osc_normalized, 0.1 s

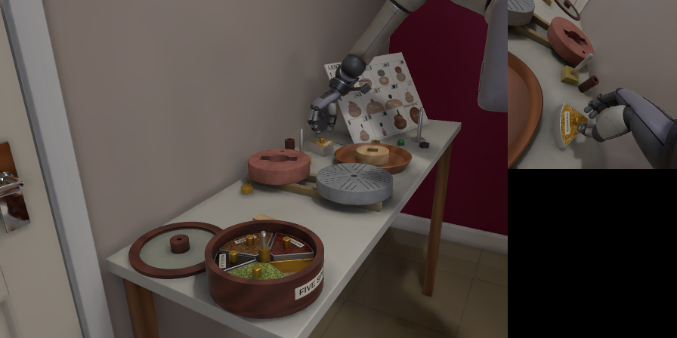R 548 -229 73, 0 0 -100, 67 74 0, 18, tips 12 24 105, 20 55 105, 5 55 105, -8 34 55. Base. Camera 33 863 418, 54 -76 -36, -83 -56 -5

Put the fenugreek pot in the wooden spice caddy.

[0.001, 0.002, -0.012, 0.000, 0.000, 0.000, 0.55, 0.000, 0.000, 0.000, 0.000, 0.000, 0.000, 0.000, 0.000, 0.000, 0.000, 0.000, 0.000, 0.000, 0.000, 0.000]
